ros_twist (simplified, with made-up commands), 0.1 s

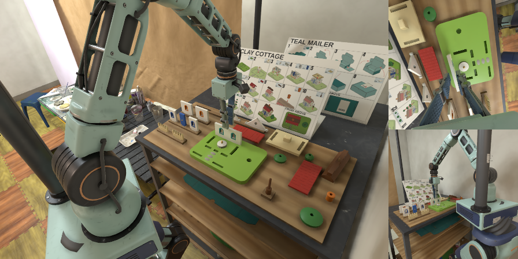R 478 192 115, 0 0 -100, -93 -37 0, 20. Base. Camera 113 -364 598, 30 74 -61, 89 -45 -11

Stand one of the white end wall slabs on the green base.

twist: {linear: {x: -0.002, y: 0.005, z: 0.132}, angular: {x: 0.00, y: 0.00, z: 0.00}}
gripper: {position: 0.020}
cmd_vel: {linear: {x: 0.000, y: 0.000}, angular: {z: 0.00}}
